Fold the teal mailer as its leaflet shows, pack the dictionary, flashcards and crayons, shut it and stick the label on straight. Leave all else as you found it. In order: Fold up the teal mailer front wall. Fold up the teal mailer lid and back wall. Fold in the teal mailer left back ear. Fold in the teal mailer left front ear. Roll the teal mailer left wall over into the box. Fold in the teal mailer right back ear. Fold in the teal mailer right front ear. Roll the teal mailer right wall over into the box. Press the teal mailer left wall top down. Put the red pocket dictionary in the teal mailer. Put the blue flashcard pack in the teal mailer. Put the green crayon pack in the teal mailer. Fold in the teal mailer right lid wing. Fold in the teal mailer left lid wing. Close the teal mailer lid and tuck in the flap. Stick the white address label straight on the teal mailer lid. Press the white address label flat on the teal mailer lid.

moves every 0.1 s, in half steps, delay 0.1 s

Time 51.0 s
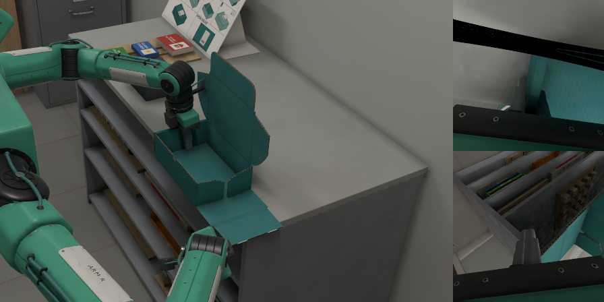C535 R510757516509571570459438567000e486689391 L488748613512599507551500414009e404709657

hold
hold
hold
R499500503
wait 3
R533498521500502500500
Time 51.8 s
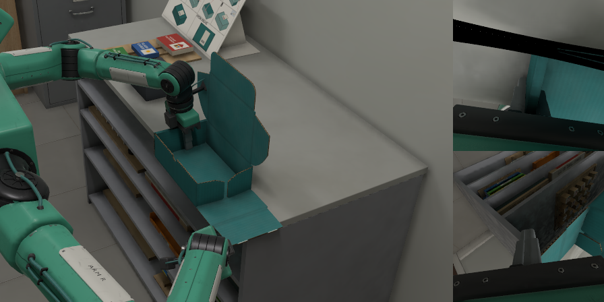C535 R510757516509571570459438568000e486689391 L488748613512599507551500414009e404709657

R559494538500504500500
R545466531
R514434512e505478502
R495414509e498474494
R488410518504502498500
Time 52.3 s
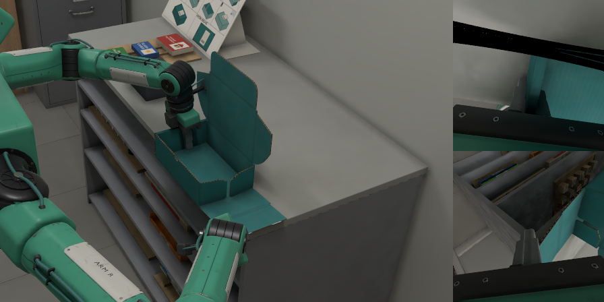C535 R518748521511571570461438568000e491687395 L488749613512599507552499415009e404709657

R485418532517514493500
R482422544531524487520 L496518502503502501500
R487434553530520488500
R502452558515510494534
R514470566
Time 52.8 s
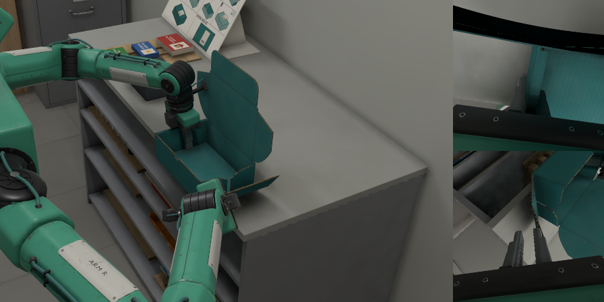C535 R516728532526556579464430562030e494688398 L489749613512599507552499415009e404709657

R521480571500500500510
R520488578
R515492583500500500508
R510500576
R509508563500500500505
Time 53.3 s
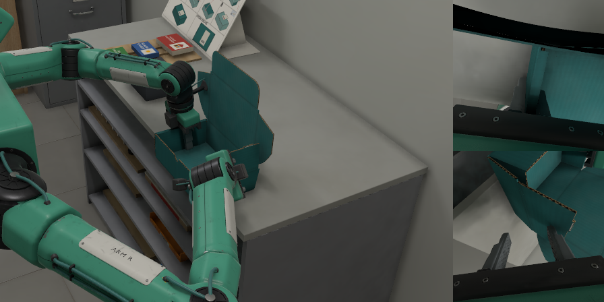C535 R521724552526556579465429561058e507691417 L489748613512599507552500415009e404709657

R506514556
R498516553
R493518546491502493500
R495518535477502486500
R497520525464500481500
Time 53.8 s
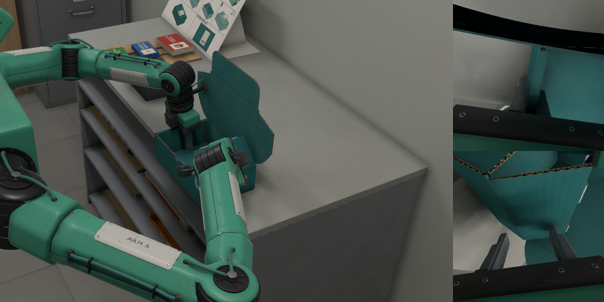C535 R521728566528559576463434565062e514694433 L489748613512599507552500415009e404709657

R499524518456498477500
R499528513450498478500e524460588
R500530511444496480500e520452596
R503532507442496481500
R503534501443498483495
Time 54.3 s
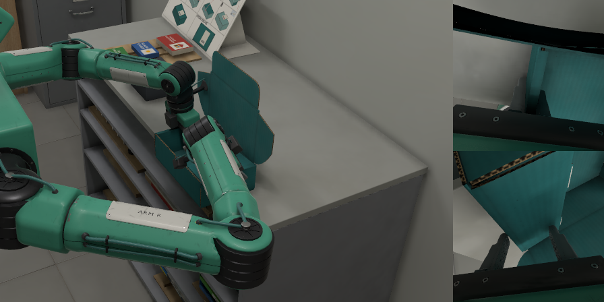C535 R521735570539580546451475584063e519684456 L489748613512599507552500415009e404709657

R504532494452500488500
R508530488465502493491
R510526483480502500500
R510522483489500505484
R508518484496500506500
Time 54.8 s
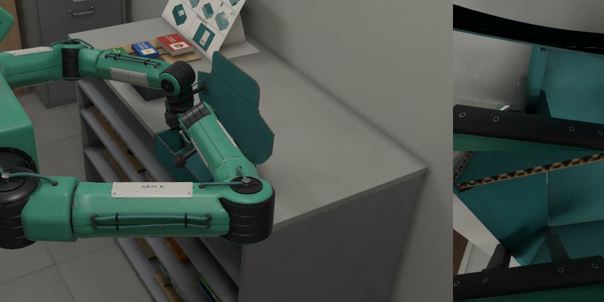C535 R523743567544588519450506587039e520681467 L489748613512599507552500415009e404709657

R509510485502500506467
R507508486503500503500
R507508486
R502508495
hold
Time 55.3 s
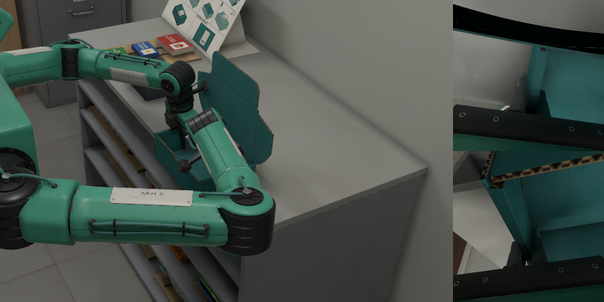C535 R524743565541589523449501586009e520682462 L488748613512599507552500414009e404709657

hold
R503516497503504492497 L498518501500500500507
R503522497510504487500
R503532497507502491500
R500542496500502496507
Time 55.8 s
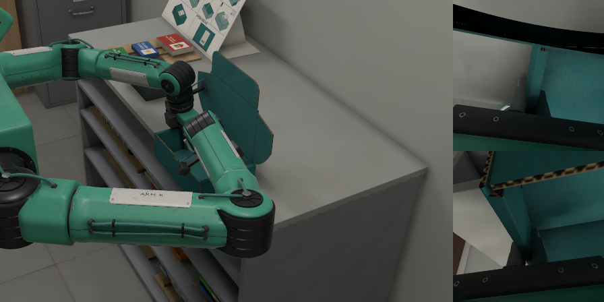C535 R524743566545585527449500586010e520683461 L488748613512599507552500414009e404709656

R500548496
R503542497500504500500
R503534497500504500507
R503528497 L498516501
R506508498 L498504501
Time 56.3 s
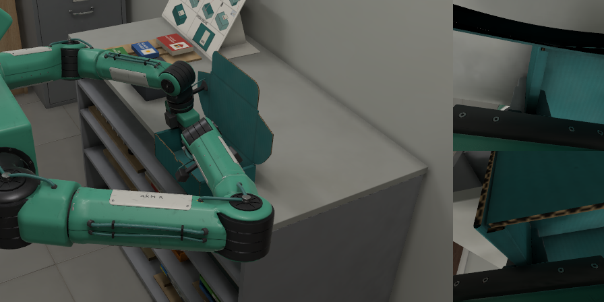C535 R524747565544586526449500586010e520685461 L488748613512599507552500414009e404709656

R505490496 L498492501
R503486497 L498488501
hold
R501492497
hold
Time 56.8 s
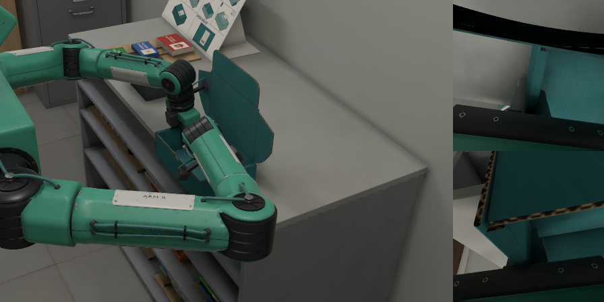C535 R524746565544586526449500586010e520684460 L489747613512599508552500414009e404708657

hold
B507504500
B519511500
L498502505 B532517500
B541522500
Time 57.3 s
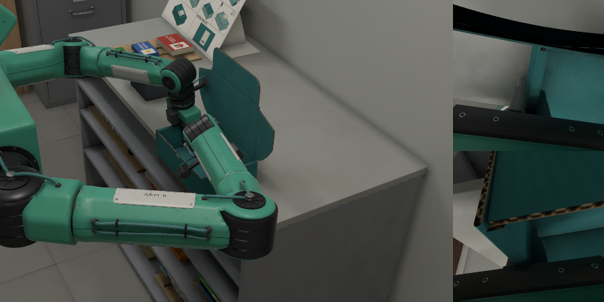C535 R527745570545585527449500586010e524684468 L491747617513599508552500414009e409708664

B547525500
B547526500
B542523500
B533518500
B522512500
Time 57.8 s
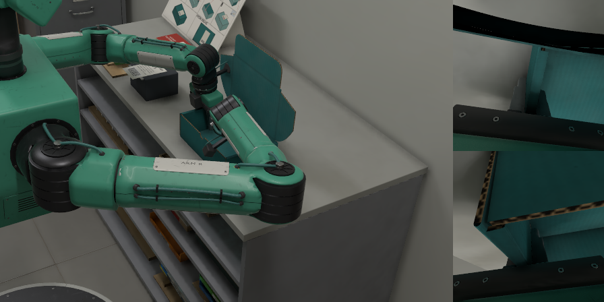C535 R541746594544586526449500586010e537684490 L506748641512599507552500414009e422708686

hold
hold
hold
hold
hold
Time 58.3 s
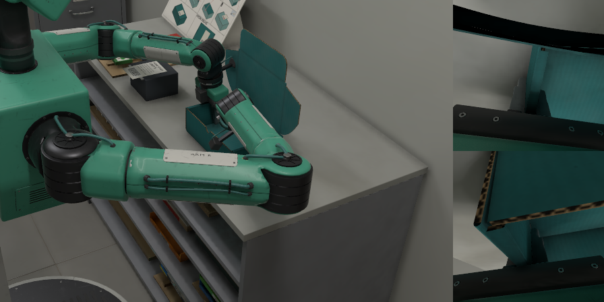C535 R543745596545586527449500586010e539684492 L507747644513599508552500414009e423708688

hold
hold
R497498499500500500490 L497498499500500500490
R499502498 L497502499
R500506500500500500515 L500506500500500500515
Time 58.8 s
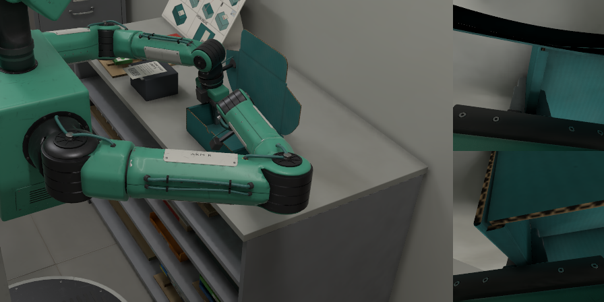C535 R543746597544586526449500586009e539684492 L508748644512599507552500414009e423709688

hold
hold
L497500499
R497494499 L497498499503500497500
R491468495 L497486499513500479500
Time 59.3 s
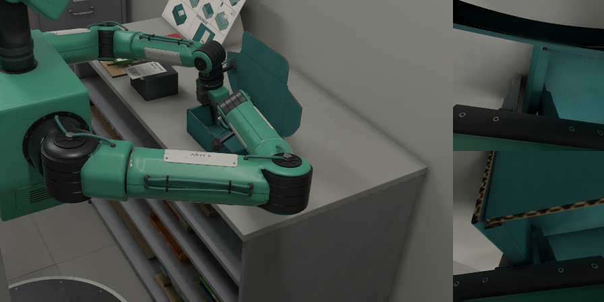C535 R543747597544586526449500586025e539684492 L508748644512599508552500415024e423709688

R485440491 L498478501524500460500
R480424489 L496488500528498454500
R484424487501502502500 L497508499525500457500
R490428482505512522500 L499522498515500474500
R499434472510522544507 L497528499
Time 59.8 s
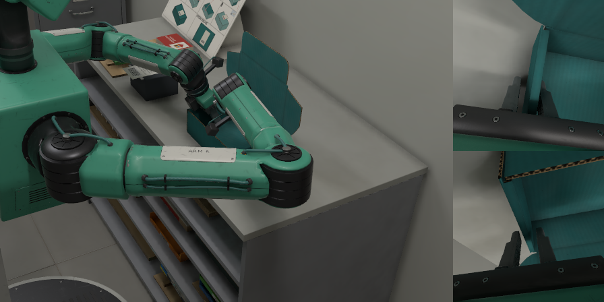C535 R540730594542587526450498587025e538676488 L508746644544586526552499415024e416711691

R513446458514528559500 L497534499
R526456448517532567510 L497524499
R533464443518534568500 L490480496505500496500e500488504
R537470443518532568511 L481428491e506464508
R543470447518532568500 L474386496e504448514
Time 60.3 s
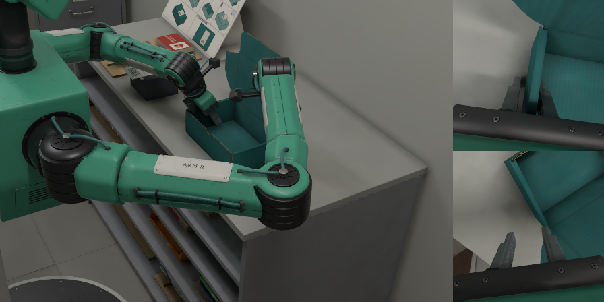C535 R546718582498594534488466593051e535679469 L506743644543586526552500415024e416708692

R549470458515534567510 L466382506
R557476485515532567500 L452412542500496500500
R562480513517532567507 L442446579496488502509
R562486535517532567500 L438474602488472503500
R561488542515534567500 L442490609482458503514e417490524
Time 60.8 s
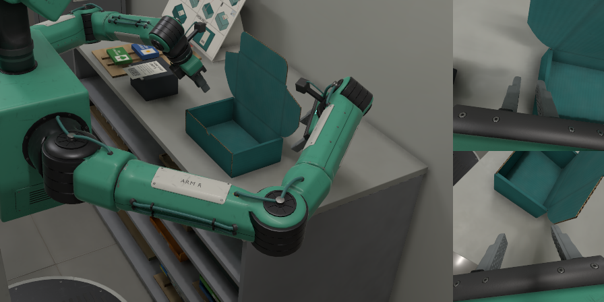C535 R561712577457571555541461582070e535688470 L495721654543586529558498419033e403699699

R559490543515534567500 L454498613480452504500e427492517
R556488546517534567500 L464500617481450506514e441490514
R537490556517534567500 L470502619481450506500
R512492564515532563500 L474504619481450506513
R481494564511520543500e495534519 L474504619482450503500
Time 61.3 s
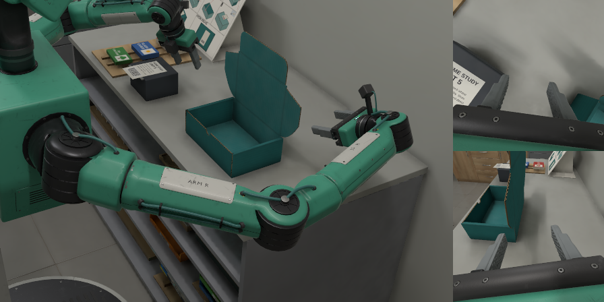C535 R575710590446529579581491558070e536700483 L485721686525593527588490454070e387697703

R462496555506510519500 L474504619482450503513
R469496535 L475504621483450505500
L476504618483452505511
L478504618482452503500
L478502618482450503500
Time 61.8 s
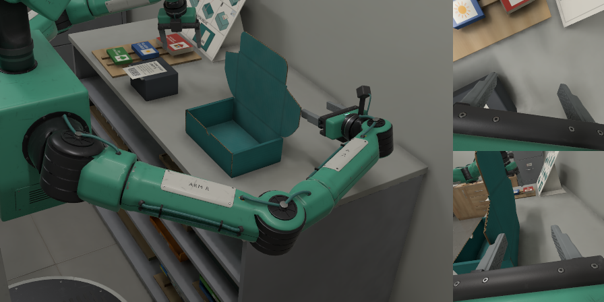C535 R570709600449518584585500552070e536702484 L478723719510598518599490500097e384696703

L478502618483450505500e536484498
L478504618483452505500
L479504615483454505500
L480504608484456504500
L487500568490470502500
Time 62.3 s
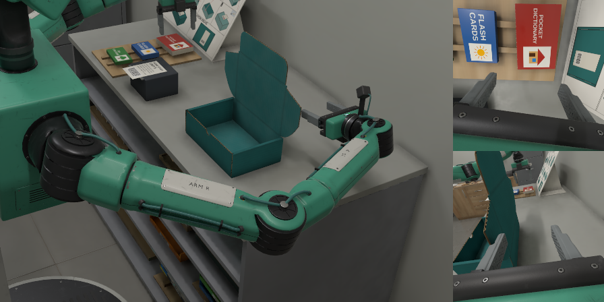C535 R570709600449518584585500552070e536702483 L473724751501600502589499545097e397691702

L495498524
hold
hold
hold
hold
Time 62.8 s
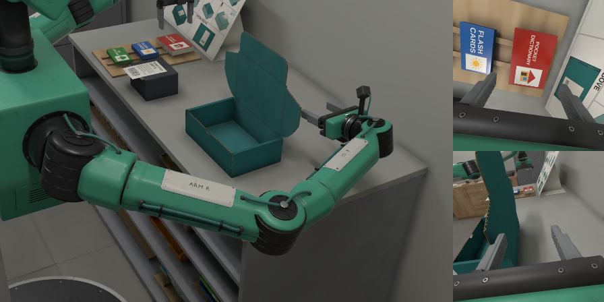C535 R570709600449518584585500552070e536702483 L471724757500600499584500554097e400690701

hold
R498498494 L498494496
hold
hold
hold
R499500498 L493536509
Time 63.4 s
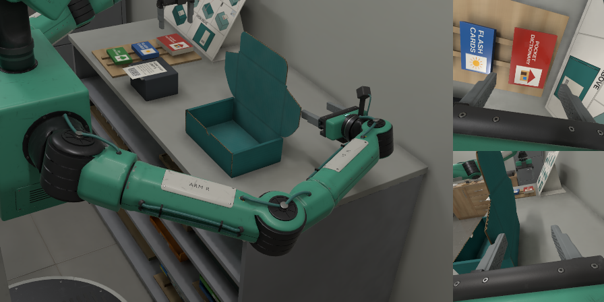C535 R570709599449518584585500552070e536702483 L472724757500600499585500553097e400690701

L488570518
L488578514
L494564502
L497548497
L498534496
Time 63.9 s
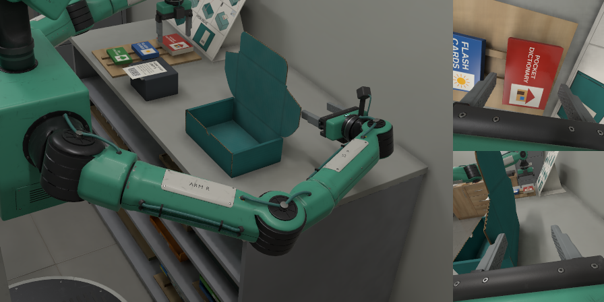C535 R570709599449518584585500552070e536702483 L470741760500600499585501553097e398697701

L499516498
L499502498500500500460
L499496498500500500460
L498496496500500500460
L498498496500500500490e504494498
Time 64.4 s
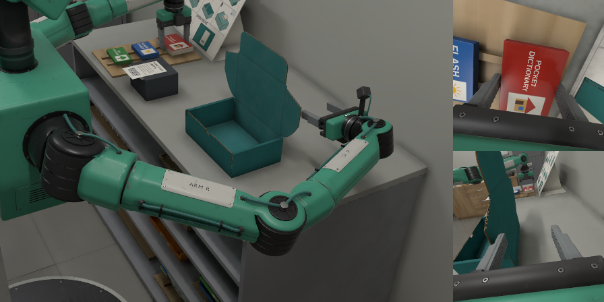C535 R570709599449518584585500552070e536702483 L470744760500600499585501553081e399698701

L499496498502500499490
L499488498500500500490
L499476498
L499458498
L498444496
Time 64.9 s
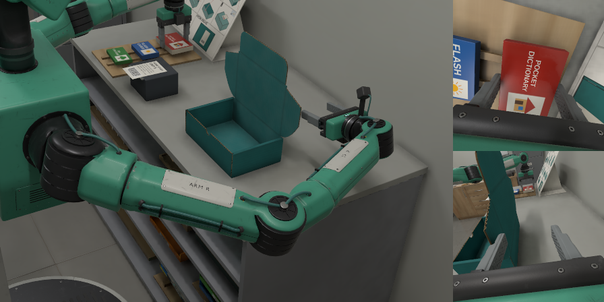C535 R570709599449518584585500552070e536702483 L470741760500600499585501553081e399696701

L498438496
L498442496
L498464496
hold
L499496498
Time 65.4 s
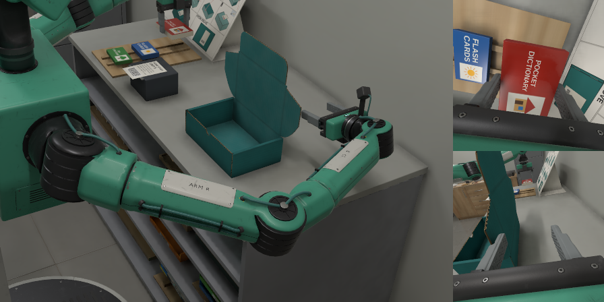C535 R570709599449518584585500552070e536702483 L470729760500600499585501553081e400691701

hold
L500496489502504499500
L505492446502524499500
L512488400500546500500e457518507
L517486376500558500500e458518504
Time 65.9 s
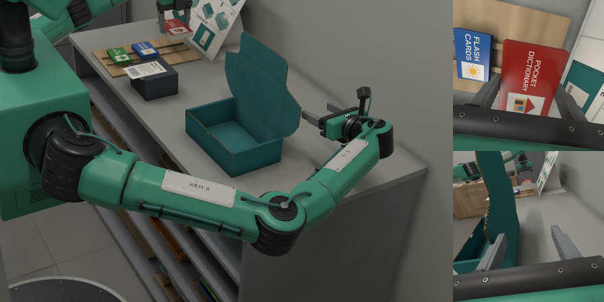C535 R570709600449518584585500552070e536702483 L471729752500600500590500543081e393694702

L517486374497558499500e473514503
L518488371497558499500e486510502
L518488373498558501500
L518486373498560501500e502500499
L518486373498560501500e509488501
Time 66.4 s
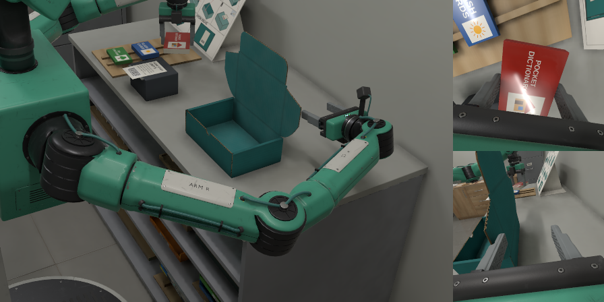C535 R570709599449518584585500552070e536702483 L476726719500600500599500490081e387696703

L518486373500558500500e517488499
L518486373500558500500e523482499
L518488371498560501500e533482497
L518486373498560501500e542476496
L523486373500558500500e553476493
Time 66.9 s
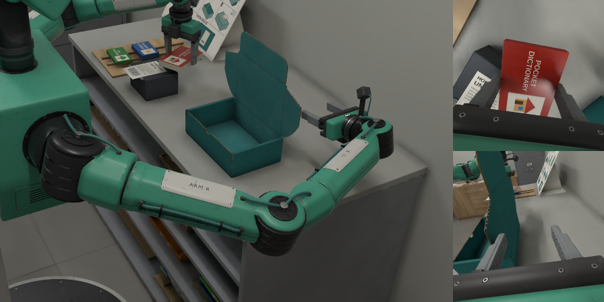C535 R570709599449518584585500552070e536702483 L480723686500600500579500439081e393691703

L526488374500554500500e564486486
L535490377498540501500e578480480
L546492383497520499500e587472475
L557496387499508498500e596484466
L566494392e601490458
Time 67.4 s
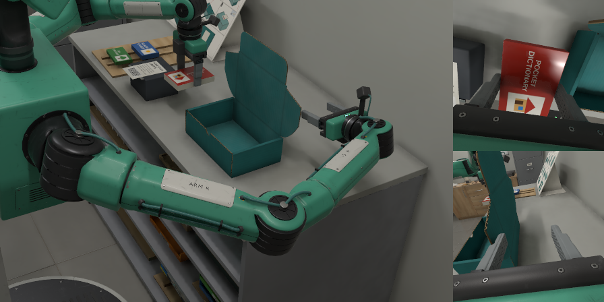C535 R570710599449518584585500552070e536702483 L490721653500600500553500415081e414685697

L567496396
L568496398500500500500
L568498398
L568508402
L564540425
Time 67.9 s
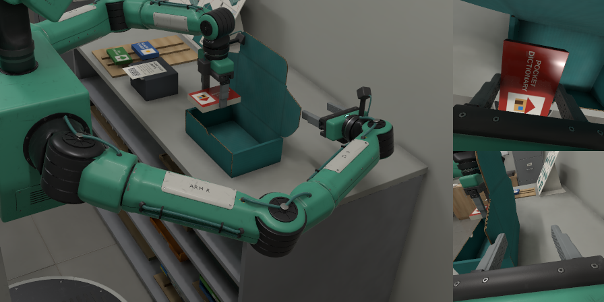C535 R570709599449518584585500552070e536702483 L509721625499600500553501415081e441684680

L556570453
L533574480e520536476
L507566497e500530496
L497558503
L497558503
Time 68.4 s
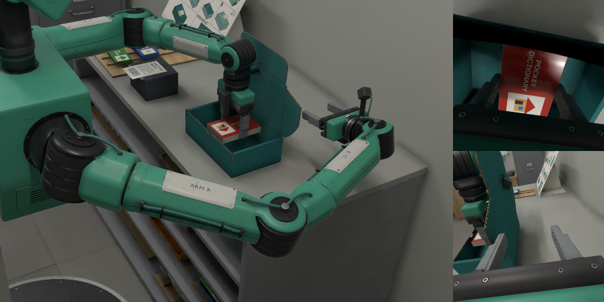C535 R570709599449518584585500552070e536702483 L519738616500600500553500415081e447693674

L498546501
L498532501
L496514502
L496504502500500500514
hold
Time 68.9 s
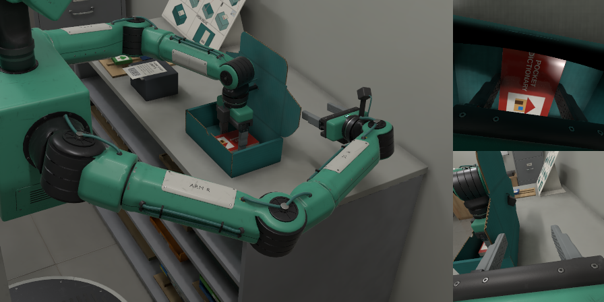C535 R570709599449518584585500552070e536702483 L519748616500600500553501415081e446697673

L498500501499500498500
hold
L497488499
L492444497
L486396497
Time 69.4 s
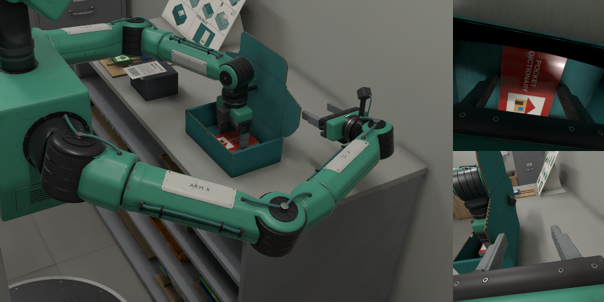C535 R570709599449518584585500552070e536702483 L519746616500600500553500415095e446695674

L472380512e492436516
L459392532
L443432565
L429472595
R497498503500500500500 L424494608
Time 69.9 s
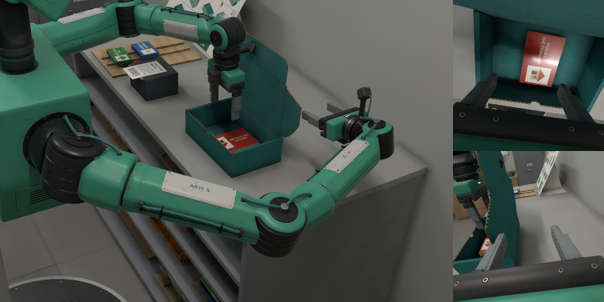C535 R570709599449518584585500552070e536702483 L509721625501600500553500415095e435684685

L424498608
L424500608501496502500e396500557
L426500609501488502496
L432500611501470502500
L439500612500452500495
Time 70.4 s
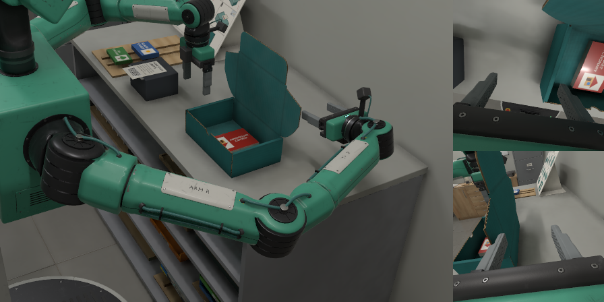C535 R570709599449518584585500552070e536703483 L489721655500600500558500419091e407685700

L442504615500444500500
L443504617500444500496e412498517
L442502615501444502500e418492512
L442500615501444502497
L444502615500444500500
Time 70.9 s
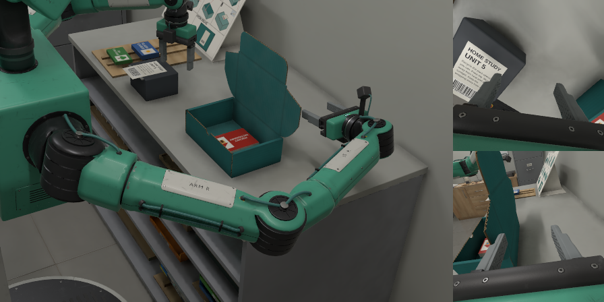C535 R570709599449518584585500552070e536702483 L474722687500600500591500458080e382685704

L445502616500444500500
L444502615500446500500
L444502615500444500500
L444502615501444502500e464496498
L444502615501444502497e473490498
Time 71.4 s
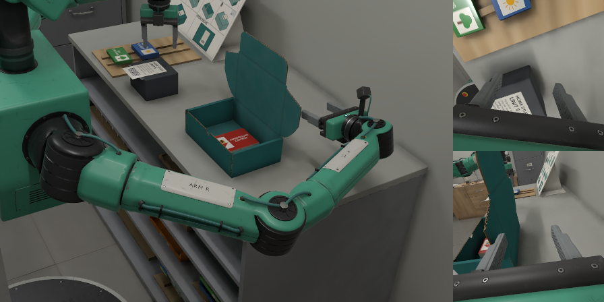C535 R570709599449518584585500552070e536702483 L459723718500600499599500510080e368685704

R498498496 L446500614502446499500
L447500607502448499500
L467500566503468501500
hold
hold
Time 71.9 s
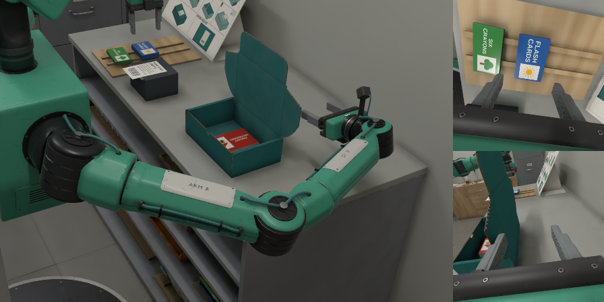C535 R570709599449518584585500552070e536702483 L447724743500600499587501549077e364684704

hold
L499496498500500500500
L499498498
hold
hold
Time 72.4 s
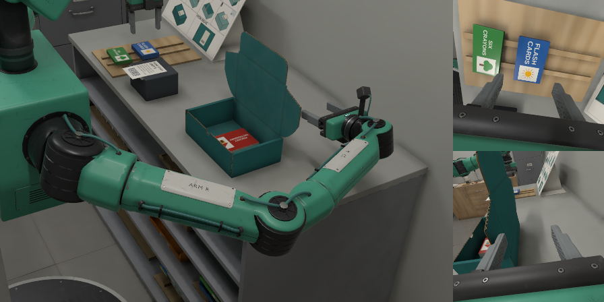C535 R570709599449518584585500552070e536702483 L447724743500600499587501549077e364684704

hold
L492534508
L488568518
L491576515
L495564504
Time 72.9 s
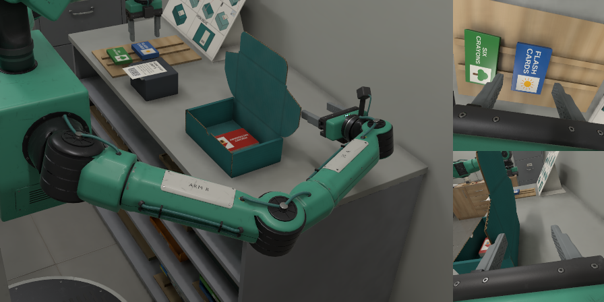C535 R570709599449518584585500552070e536702483 L446736746499600499587501549077e364687704

L499548498
L499532498
L499516498
L498504496502500499460
L498496496502500499460
